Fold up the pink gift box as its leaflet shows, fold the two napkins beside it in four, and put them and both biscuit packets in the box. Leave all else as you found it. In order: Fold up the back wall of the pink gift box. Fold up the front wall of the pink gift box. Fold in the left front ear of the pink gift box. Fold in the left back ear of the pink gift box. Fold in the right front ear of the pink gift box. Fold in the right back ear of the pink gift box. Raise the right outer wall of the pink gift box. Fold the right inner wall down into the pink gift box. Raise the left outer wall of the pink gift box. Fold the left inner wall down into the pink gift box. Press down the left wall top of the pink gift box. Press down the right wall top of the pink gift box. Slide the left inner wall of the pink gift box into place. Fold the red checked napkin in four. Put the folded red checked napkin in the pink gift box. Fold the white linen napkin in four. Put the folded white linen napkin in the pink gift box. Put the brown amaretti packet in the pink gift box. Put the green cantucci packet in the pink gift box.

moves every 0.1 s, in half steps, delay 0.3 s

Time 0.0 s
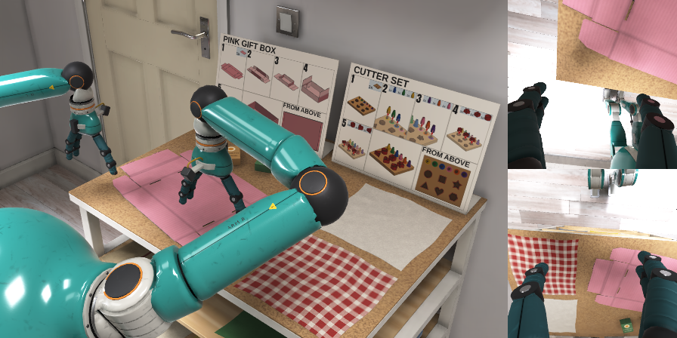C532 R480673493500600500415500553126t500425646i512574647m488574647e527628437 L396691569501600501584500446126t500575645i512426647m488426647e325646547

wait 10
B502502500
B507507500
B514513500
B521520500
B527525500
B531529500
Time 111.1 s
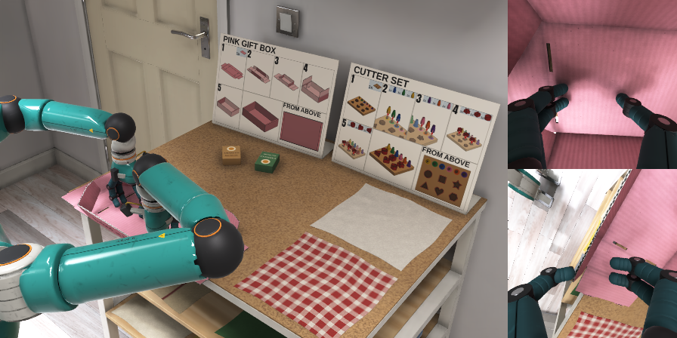C532 R451709499502599515513485598044t500468630i512530630m488529630e486645425 L421718555500600501578501437069t500543644i512457646m488457646e348661573

R508522509e501502504
R511508514500496500500 Lm500501500
R514496518500490500500 Lt500505500
R514492518500488500500 L500526500
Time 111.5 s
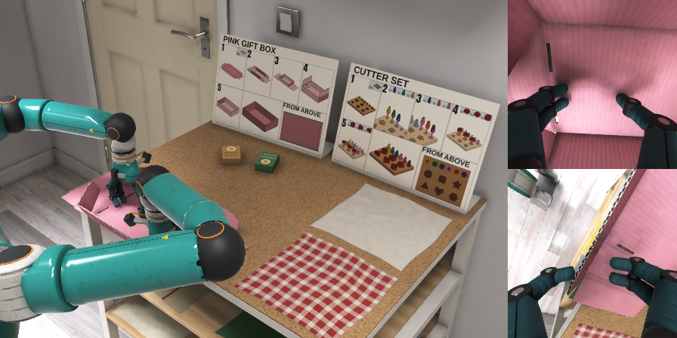C532 R452716500502599515512485598044t500468630i512530630m488529630e487648427 L421718555500600501578501437069t500543644i512457646m488457646e348661573

R511494516500486500500
R509494516500484500500 Li500500501
R508494519500480500500t500501499 Li500500501
R507492523500478500500 Li500499500
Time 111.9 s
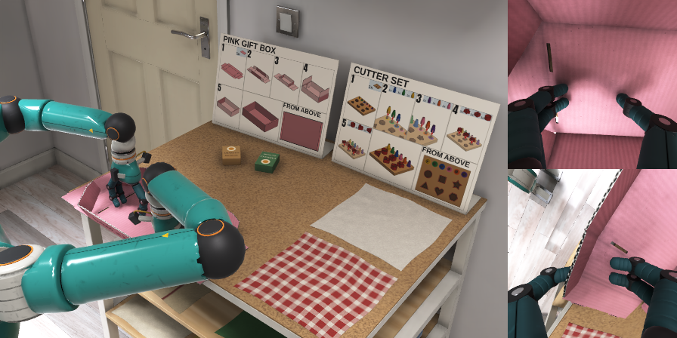C532 R454715503501599515505485599045t500468630i512530630m488529630e487648428 L421718555500600501578501437070t500544644i512457645m488457645e348662573

R505492527500476500500 Lm500500501
R502490530500474500500t500501500
R498490533500472500500 L500526500t500505501
R493490536500468500500
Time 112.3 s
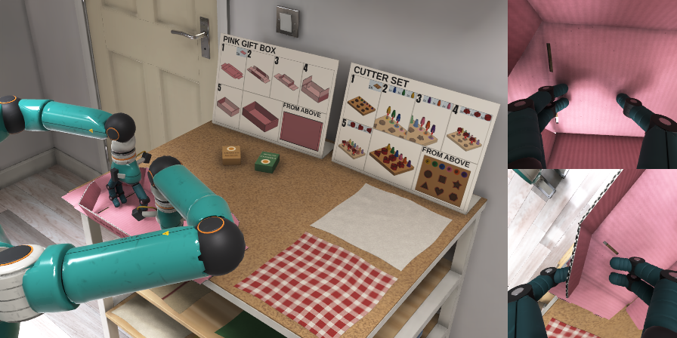C532 R455713507499599515490485598044t500468629i512530630m488529630e487649430 L421718555500600501578501437070t500544644i512457645m488457645e348662573

R489492537500466500500
R482494534500468500500t500501500e491494538
R478496533500468500500e491496538
R475496529500468500500
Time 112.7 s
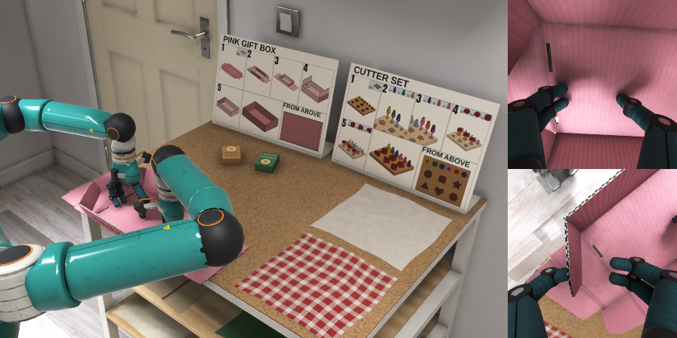C532 R454711514495599514468485593044t500469629i512530630m488529630e486649437 L421718555500600501578500437070t500544644i512457645m488457645e348662573

R474500525500470500500
R472500522500472500500t500501500 L500528500
R473502518500474502500
R474502513500478502500 Lm500500501
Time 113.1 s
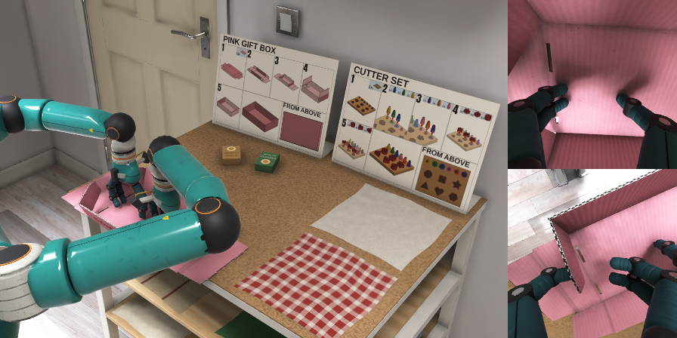C532 R448710520492599513446485583044t500469630i512530630m488529630e484649444 L421718555500600501578500437070t500544644i512457645m488457645e348661573

R477504509500482500500 Li500499501
R479504506500482500500
R483504505500484500500
R484506503498488500500
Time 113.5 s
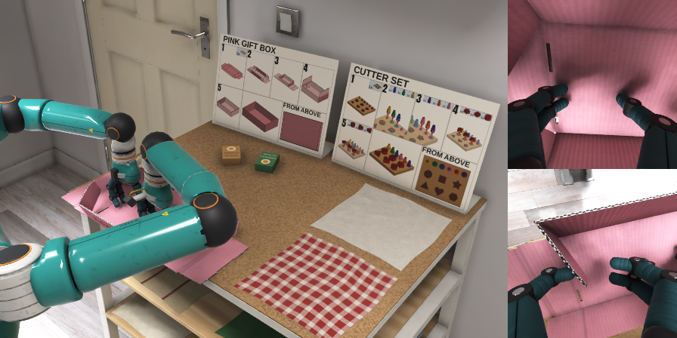C532 R442710523490599511432485572044t500469630i512530630m488529630e483650450 L421718555500600501578500437070t500544644i512457645m488457645e348661573

R486504503498490500500
R495502503500494500500
R500502502
hold
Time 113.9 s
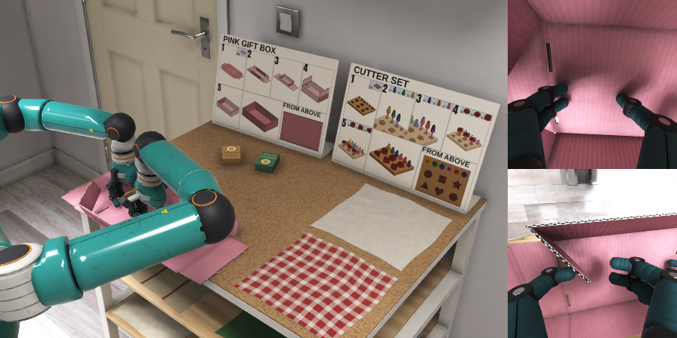C532 R438710524489599509425485564044t500469630i512530630m488529630e482651453 L421718555500600501578500437070t500544644i512457645m488457645e348661573

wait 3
Lt500505500
R503504505
hold
hold
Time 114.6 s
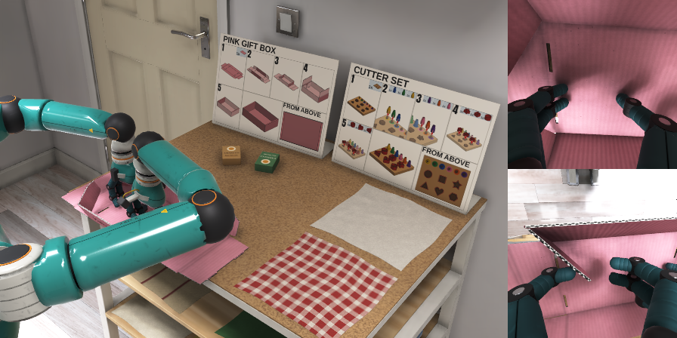C532 R437710524489599510423485563043t500469630i512530630m488529630e482651454 L421718555500600501578500437070t500544644i512457645m488457645e348661573

R502502502t500500499
Lt500504501m500499502
hold
R510500500
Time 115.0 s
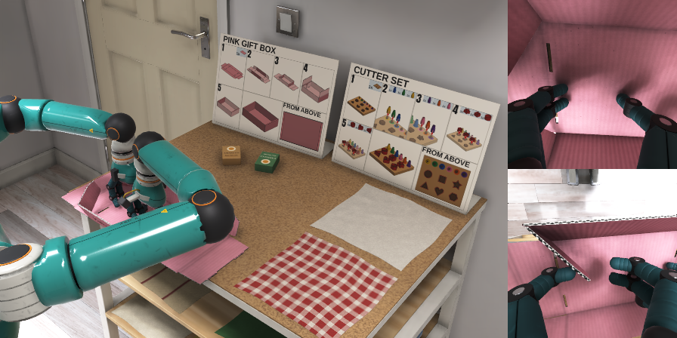C532 R437711524489599510423485563043t500469630i512530630m488529630e481651454 L421718555500600501578501437070t500544644i512457645m488457645e348661573

R522498496 L500528500i500499501
R531498490
R536500485t500499500
R536500478t500499501e511492465
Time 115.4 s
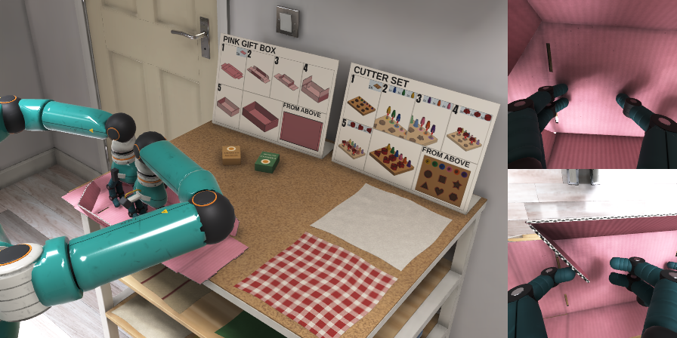C532 R439710524489599510423485563044t500469629i512530630m488529630e482651453 L421718555500600501578501437070t500543644i512457645m488457645e348661573

R533502473t500500501 Lm500500501
R527504472
R521506473
R511504484
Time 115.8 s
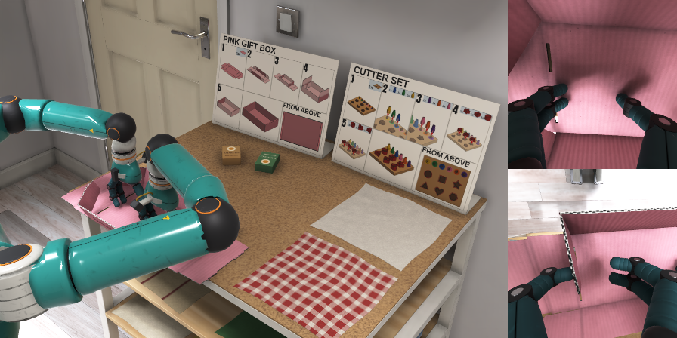C532 R446710520489599510423485563044t500468629i512530630m488529630e484651447 L421718555500600501578501437070t500543644i512457646m488457646e348661573

R505502497
hold
hold
R517500503
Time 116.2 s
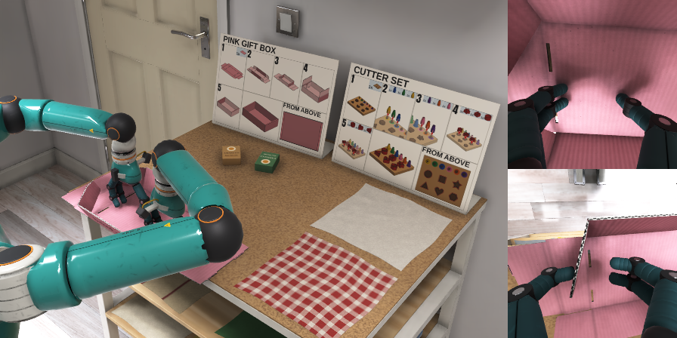C532 R449710515489599510423485563044t500469630i512530630m488529630e485650441 L421718555500600501578501437070t500543644i512457646m488457646e348661573

R531496502
R536494507500496500500
R531492512500492500500
R530492518500488500500
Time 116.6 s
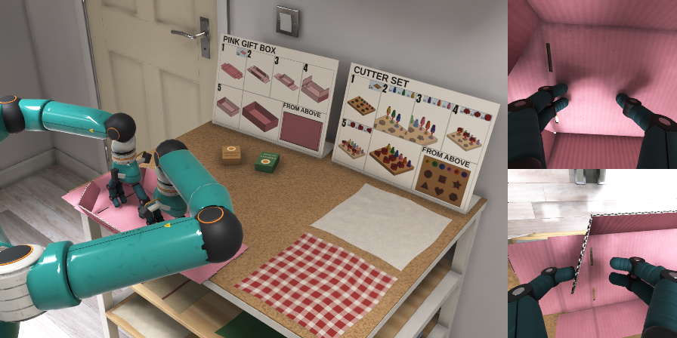C532 R452710515489599510423485563044t500469630i512530630m488529630e486650440 L421718555500600501578501437070t500543644i512457646m488457645e348661573

R531490524500484500500
R530490529498480500500
R530490529498476500500 Lt500505500m500500501
R531490531500474500500 Lm500500501
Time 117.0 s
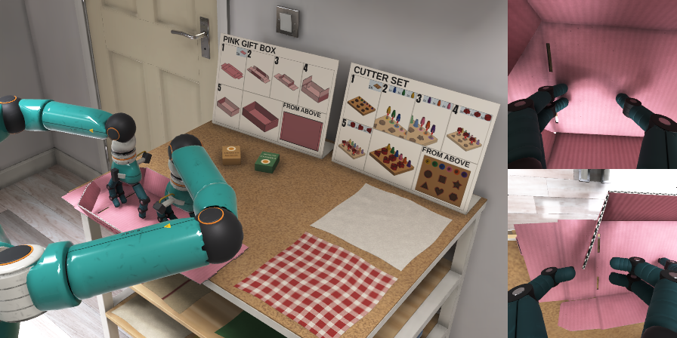C532 R458708518488599509419485557044t500469630i512530630m488529630e486651440 L421718555500600501578501437070t500543644i512457646m488457645e348661573

R533490530502472500500e493496526 Lm500501500
R535490532500470500500e490494531 Li500499500m500500501
R535490532500470500500 Lt500505501m500500501
R533494530500468500500 Lm500500501
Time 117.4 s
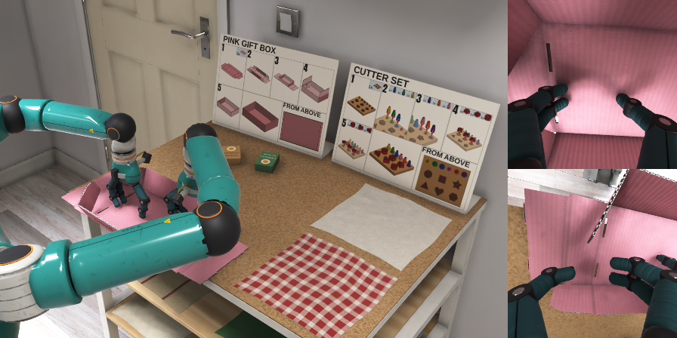C532 R464705524486599506410485541044t500469630i512530630m488529630e484651446 L421718555500600501578501437070t500543644i512457645m488457645e348661573

R530496529500466498500
R530498527500466498500
R531500524500466500500
R531504522500468500500
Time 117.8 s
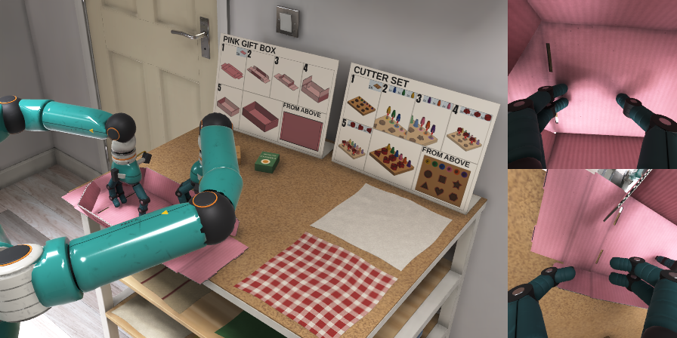C532 R471703530485599503403485519044t500469630i512530630m488529630e482651453 L421718555500600501578501437070t500543644i512457645m488457645e348662573

R529506521500468500500
R526508517500470500500
R524510516502472500500
R516512511502474498500 Li500500501
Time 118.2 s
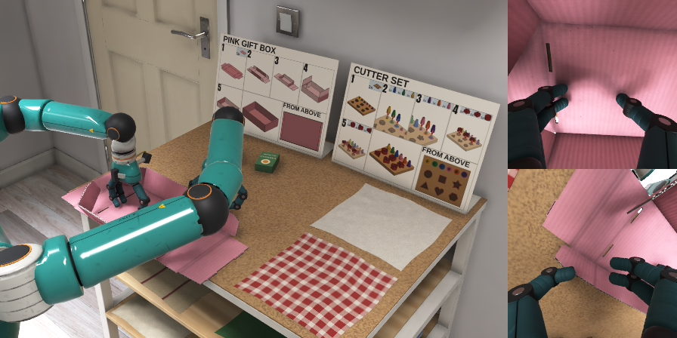C532 R477703534485599499401485494044t500469630i512530630m488529630e479652461 L421718555500600501578500437070t500543644i512457645m488457645e348662573

R512514508500476498500
R507522505500484500500
R502532502500492500500
R500538498e505508495 Lt500504501
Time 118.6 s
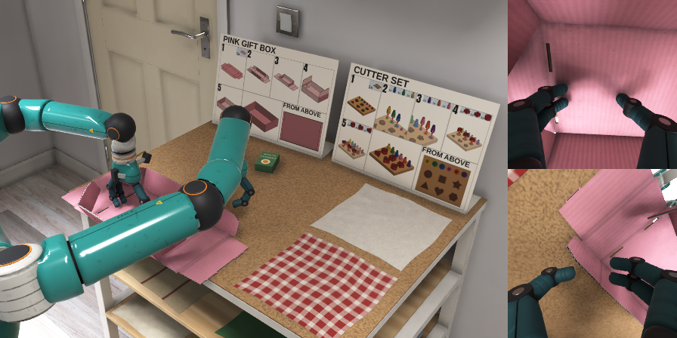C532 R481704537486599496405485474044t500469630i512530630m488529630e476654466 L421718555500600501578500437070t500543644i512457645m488457645e348662573

R499542496
R497540495
R495536493
R497520496
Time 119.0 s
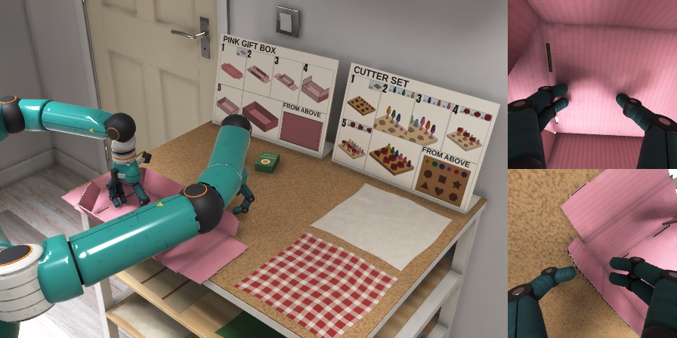C532 R481711537486599495406485468044t500469630i512530630m488529630e476656466 L421718555500600501578500437070t500543644i512457645m488457645e348662573

R500508500
hold
hold
R495498495500504500500
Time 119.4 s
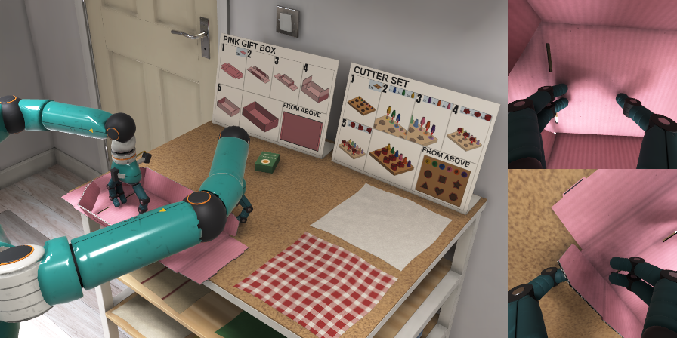C532 R480717535486599495406485468044t500469630i512530630m488529630e477659464 L421718555500600501578500437070t500543644i512457645m488457645e348662573

R489494488500510500500
R489494488498514500500
R490496492498514500500 Lm500501501
R488496492500516502500
R484494493500518502500 Lt500505500
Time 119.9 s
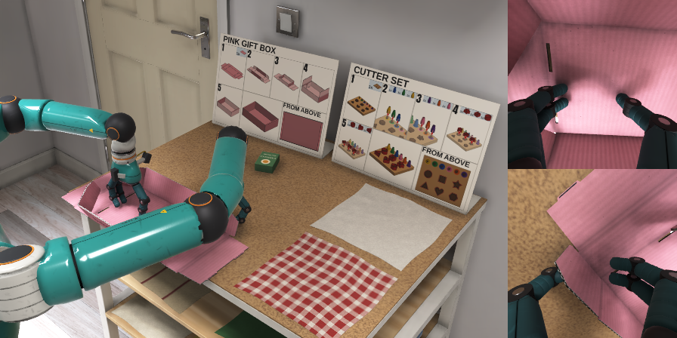C532 R479716534486599496405486471044t500469630i512530630m488529630e478658462 L421718555500600501578500437070t500543644i512457645m488457645e348662573

R480494494500522500500
R476494495500524500500
R475492497498526500500
R471492500498530502500t500500499
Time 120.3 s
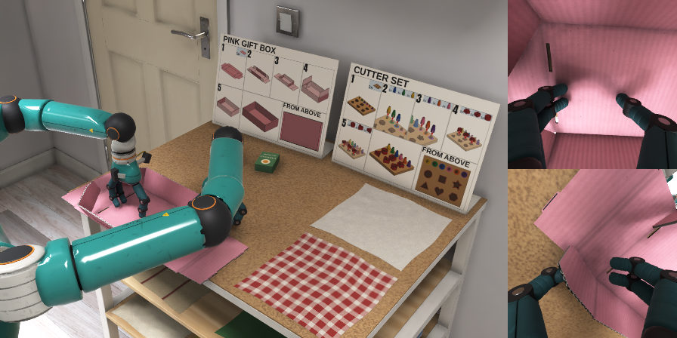C532 R476714532485599498403485483044t500469630i512530630m488529630e480658458 L421718555500600501578500437070t500543644i512457645m488457645e348662573

R466492505500532502500
R467492509500532500500e500488498
R466494515500532500500e496484509
R467496521500532500500t500501499 Lt500504501
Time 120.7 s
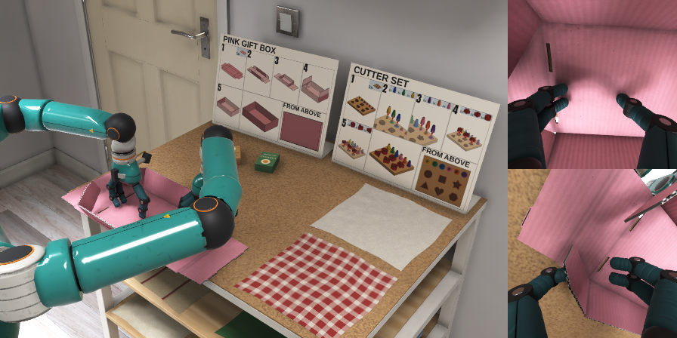C532 R470712530485599500401485503044t500468630i512530630m488529630e481656456 L421718555500600501578501437070t500544644i512457645m488457645e348661573

R470498524500530500500t500502500
R474498525500530500500
R479500527500528500500
R481502528500526500500
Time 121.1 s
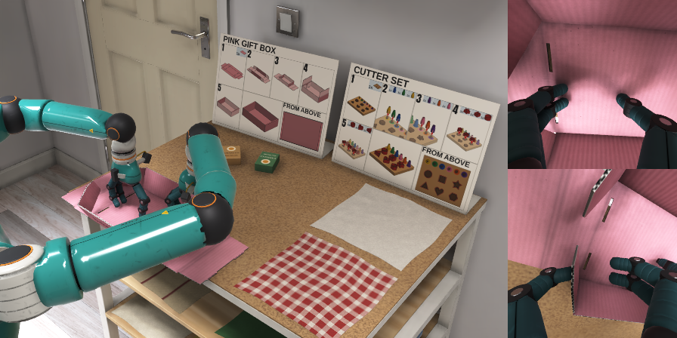C532 R462711533486599504405485527045t500468629i512530630m488529630e481654457 L421718555500600501578501437070t500544644i512457645m488457645e348662573

R485504527500522502500
R491504526500520502500
R495504524500518500500
R496504521500514500500
